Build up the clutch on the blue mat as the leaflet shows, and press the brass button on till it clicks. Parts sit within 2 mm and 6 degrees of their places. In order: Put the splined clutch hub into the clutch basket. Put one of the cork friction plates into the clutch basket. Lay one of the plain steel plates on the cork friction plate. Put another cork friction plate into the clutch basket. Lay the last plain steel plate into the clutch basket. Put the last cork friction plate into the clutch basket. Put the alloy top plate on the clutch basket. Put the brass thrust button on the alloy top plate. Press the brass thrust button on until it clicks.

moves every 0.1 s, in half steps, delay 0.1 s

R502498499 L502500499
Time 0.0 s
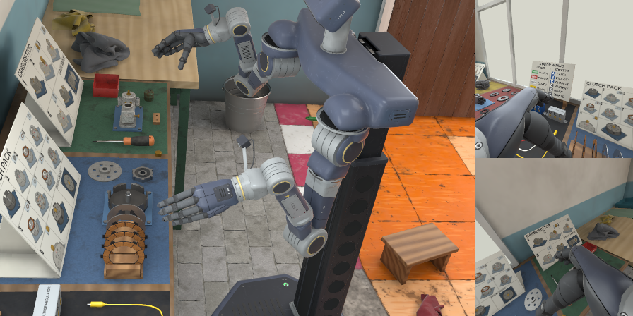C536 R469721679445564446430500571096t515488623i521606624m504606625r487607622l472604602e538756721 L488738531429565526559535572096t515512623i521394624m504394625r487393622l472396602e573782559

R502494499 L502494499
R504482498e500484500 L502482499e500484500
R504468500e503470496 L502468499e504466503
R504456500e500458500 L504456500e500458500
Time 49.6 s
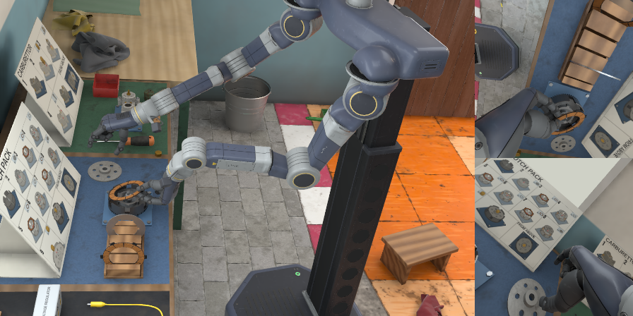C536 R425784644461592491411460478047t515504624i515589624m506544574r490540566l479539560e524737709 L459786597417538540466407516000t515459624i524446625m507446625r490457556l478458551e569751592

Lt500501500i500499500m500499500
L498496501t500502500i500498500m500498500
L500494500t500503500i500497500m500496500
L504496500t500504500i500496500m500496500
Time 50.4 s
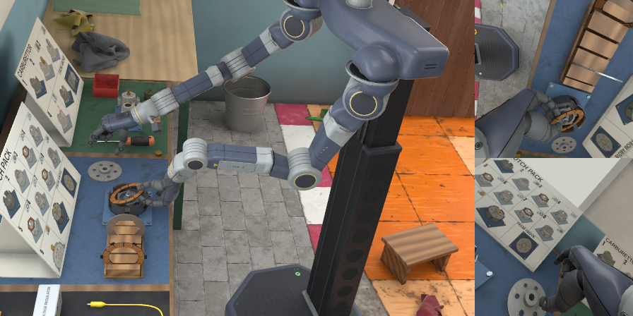C536 R425784644461592491411460478047t515504624i515589624m506544574r490540566l479539560e524737709 L460786596417538540466407516012t515466624i524439625m507439626r490458559l479460555e570751592

L514506493r500500503l500500502
L513506496r500500502
L513504496r500500502
L513502494i500501500r500500502l500500502
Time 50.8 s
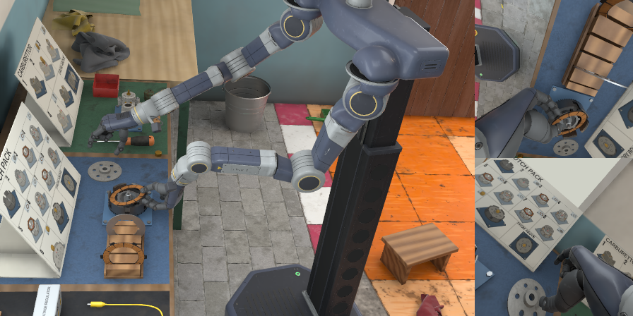C536 R425784644461592491411460478047t515504624i515589624m506544574r490540566l479539560e524737709 L463788595417537540466407516013t515467624i524438625m507439626r490459564l478460557e572752591

L514502493r500500502
L518500491
L520496490l501500501
L523490488
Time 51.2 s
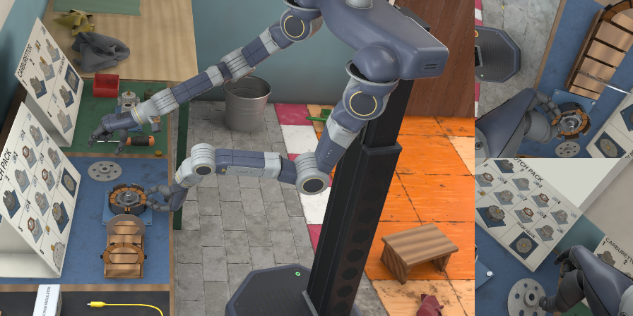C536 R425784644461592491411460478047t515504624i515589624m506544574r490540566l479539560e524737709 L466788594417537540466407516013t515467624i524439625m507439626r490459566l478460559e575753590

L524484490
L517488494
hold
hold
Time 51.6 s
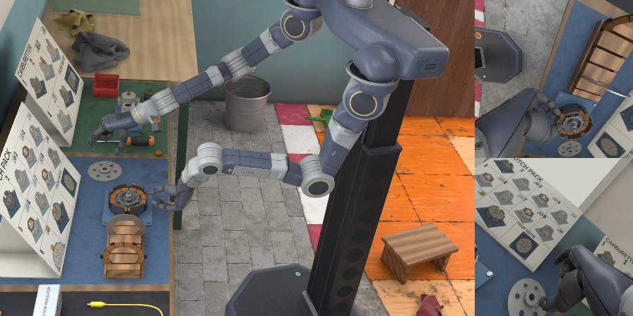C536 R425784644461592491411460478047t515504624i515589624m506544574r490540566l479539560e524737709 L469786592417537540466407516013t515467624i524439625m507439626r490459566l479461559e578754589

hold
hold
L500488496492504497500
L500476491482508496500
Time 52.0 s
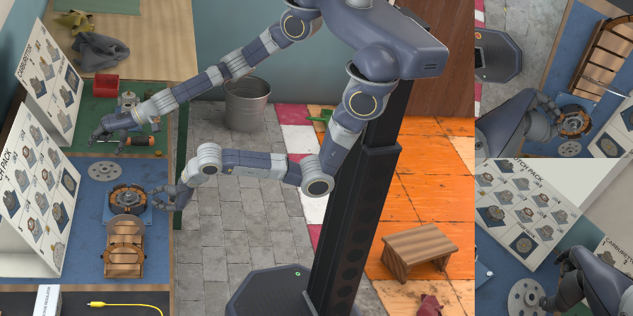C536 R425784644461592491411460478047t515504624i515589624m506544574r490540566l479539560e524737709 L469786592417538540466408517013t515467624i524439625m507439626r490459566l479461559e578754589

L498474487476512496500
L496478484470514495500
L496478479470514493500
L497478477470514493500
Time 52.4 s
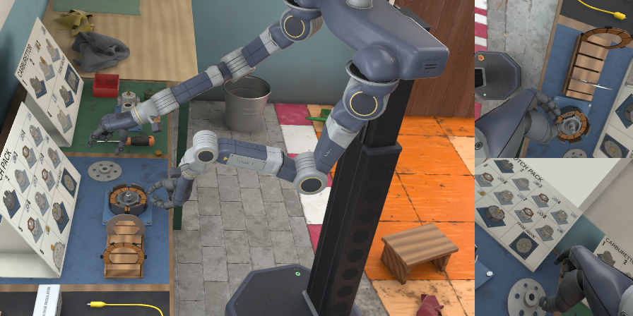C536 R425784644461592491411460478047t515504624i515589624m506544574r490540566l479539560e524737709 L469781589423550539465415538013t515467624i524439625m507439626r490459566l479461559e574753590

L496480475468514494500
L495482476468516494500
L495484476470516493500
L495484473470514493500
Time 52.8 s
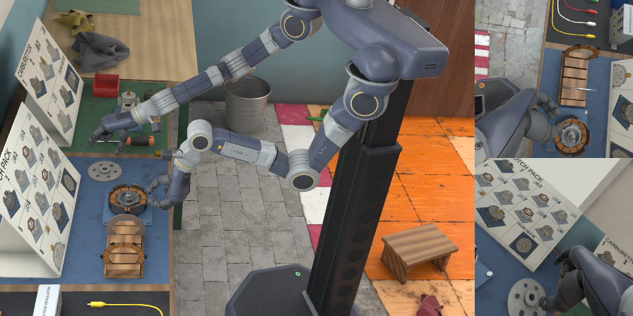C536 R425784644461592491411460478047t515504624i515589624m506544574r490540566l479539560e524737709 L468777583430563535466429561013t515467624i524439625m507439626r490459566l479461559e569751590

L495484473468514494500
L495486473468514494500
L493488472468514494500
L493490472468514494500
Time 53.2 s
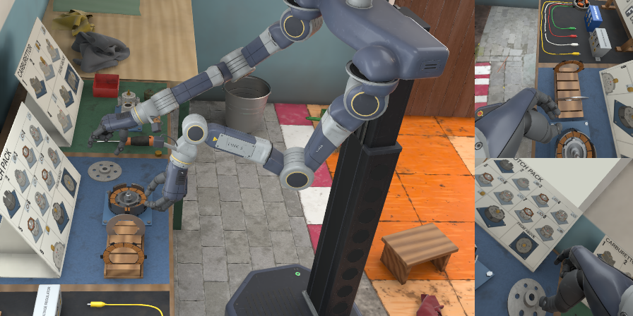C536 R425784644461592491411460478047t515504624i515589624m506544574r490540566l479539560e524738709 L466775577438574525471448580013t515467624i524439625m507439626r490459566l479461559e565750589

L494492474470514493500
L493494477470514493500
L494496479468514494500
L493496481468516494500
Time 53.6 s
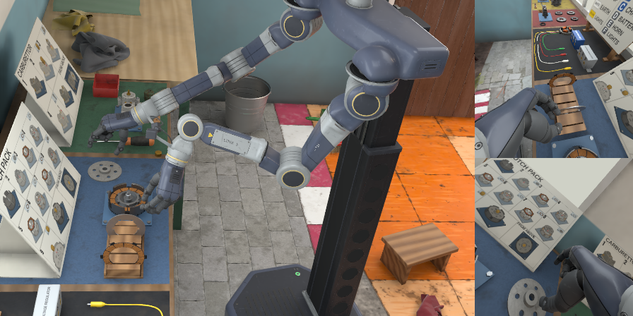C536 R425784644461592491411460478047t515504624i515589624m506544574r490540566l479539560e524738709 L464774571444582513478471593013t515467624i524439625m507439626r490459566l479461559e562748588

L494500483470516493500
L492504484470514495500
L491508487476510496500
L494510492483508497500
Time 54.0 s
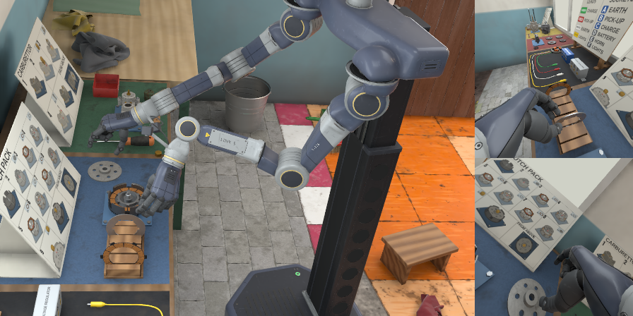C536 R425784644461592491411460478047t515504624i515589624m506544574r490540566l479539560e524738709 L462775567449586499489494599013t515467624i524439625m507439626r490459566l479461559e562748587

L496506496490504498500
hold
hold
hold
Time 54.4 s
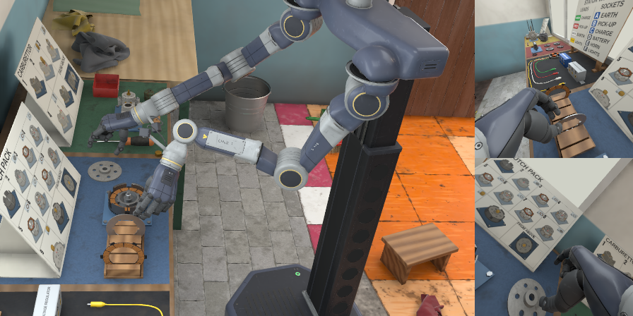C536 R425784644461592491411460478047t515504624i515589624m506544574r490540566l479539560e524738709 L461776566451587495491501600013t515467624i524439625m507439626r490459566l479461559e561748586

L501510497501500502500
L496522496502502504500
L491524496
L491520496
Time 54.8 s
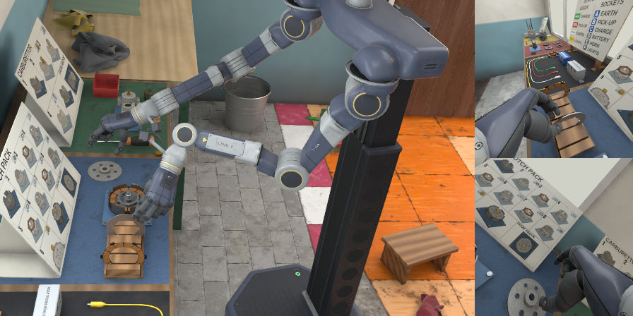C536 R425784644461592491411460478047t515504624i515589624m506544574r490540566l479539560e524738709 L460779566449586496492500600013t515467624i524439625m507439626r490459566l479461559e561748586

L494510496
hold
L504500500
Lt500496500i500504500m499505500
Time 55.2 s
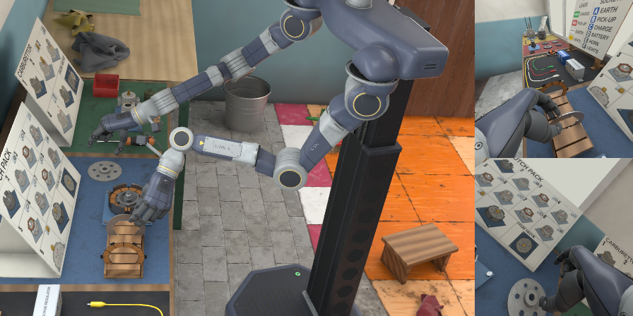C536 R425784644461592491411460478047t515504624i515589624m506544574r490540566l479539560e524738709 L459781565449586496492500600013t515467624i524439625m507439626r490459566l479461559e560748586

Lt500495500m499506500
L502498499t500495500i500505500m500506500
Lt500495500i500505500m500506500
Lt500495500i500505500m500505500
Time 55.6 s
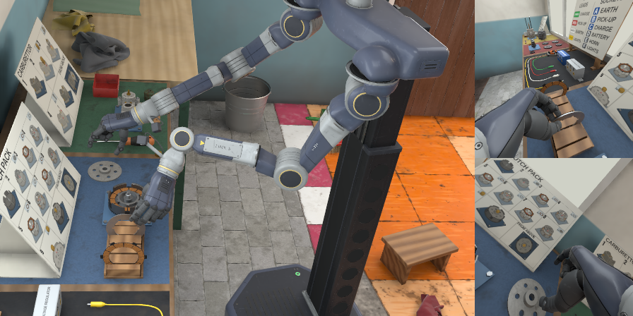C536 R425784644461592491411460478047t515504624i515589624m506544574r490540566l479539560e524738709 L459781565449586496492500600003t515462624i524444625m506445626r490459566l479461559e561748586

Lt500495500i500505500m500501499
Lt501493497i499502498m500504497r500500499
Lt501486494i498505497m499507495r500500497l500500497
Lt502480491i497508496m499511495
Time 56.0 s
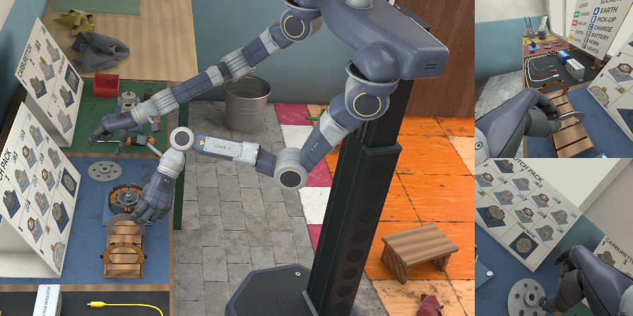C536 R425784644461592491411460478047t515504624i515589624m506544574r490540566l479539560e524738709 L459781565449586496492500600000t515460625i524447625m507447625r490459566l479461559e561748586

Lt502481492m499510495r500500497
Lr500500497l501499498
Ll501499498
Lr500500497l501499498
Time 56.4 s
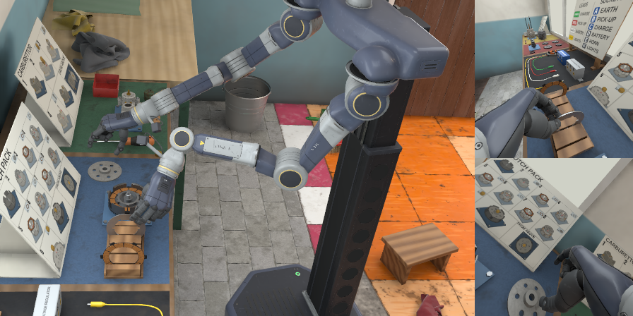C536 R425784644461592491411460478047t515504624i515589624m506544574r490540566l479539560e524738709 L459781565449586496492500600000t515459624i523447625m506448625r490459562l479460556e561748586

L502494499r500500497l500500498
L502474499
L502454499503498501500r500499497l500500498
L503452505510494502500
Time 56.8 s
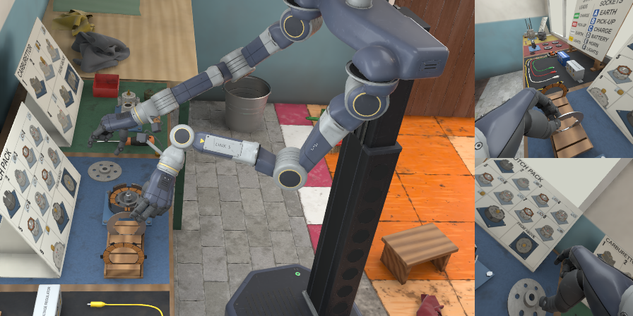C536 R425784644461592491411460478047t515504624i515589624m506544574r490540566l479539560e524738709 L459778565449586496492500600000t515459624i523447625m506448625r490459559l479460553e560748586

L503460510518492504500
L503470514525488505500r499499498l500499499
L504480516530484505500
L504486521530484507500
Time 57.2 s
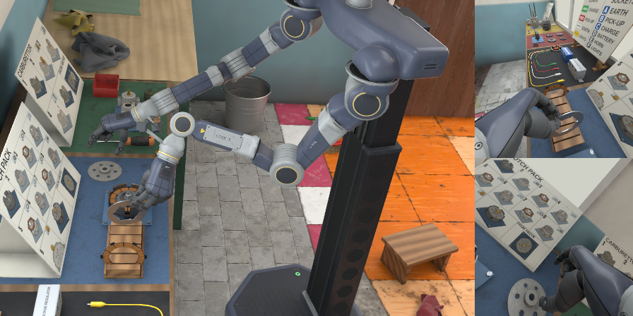C536 R425784644461592491411460478047t515504624i515589624m506544574r490540566l479539560e525738709 L459770568447584505484484597000t515459624i523447625m506448625r490458557l479459552e558746587

L504490522530486507500
L504492525530486507500
L503492528530484507500
L504494530532484506500
